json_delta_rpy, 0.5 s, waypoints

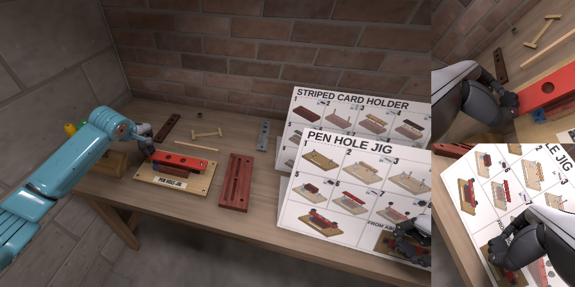R 267 -427 973, 0 0 -100, 98 17 0, 15, tips 16 26 124, 16 67 125, 7 45 63. L 591 236 953, 0 1 -100, -100 6 0, 14, tips 19 -27 124, 16 -67 124, 6 -45 63. Base. Head 0 45. Camera 125 1 1441, 71 0 -70, 0 -100 0

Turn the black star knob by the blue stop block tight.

{"right": {"position": {"x": 0.7, "y": 0.2, "z": 0.2}, "rotation": {"roll": -0.2, "pitch": 0.2, "yaw": -0.3}, "grip": 0.01, "thumb": {"thumb_x": 0.7, "thumb_y": 14.9, "thumb_z": -3.9}, "index": {"index_x": 2.0, "index_y": -15.2, "index_z": -4.2}, "middle": {"middle_x": 0.0, "middle_y": 0.0, "middle_z": 0.8}}, "left": {"position": {"x": 3.4, "y": -1.8, "z": 0.1}, "rotation": {"roll": -0.2, "pitch": -0.6, "yaw": -23.1}, "grip": 0.00, "thumb": {"thumb_x": 2.9, "thumb_y": -40.9, "thumb_z": -19.7}, "index": {"index_x": 6.0, "index_y": 33.6, "index_z": -15.1}, "middle": {"middle_x": 0.0, "middle_y": 0.9, "middle_z": -0.1}}, "base": {"forward": 0.2, "left": -0.1, "turn_left": 0.0}}
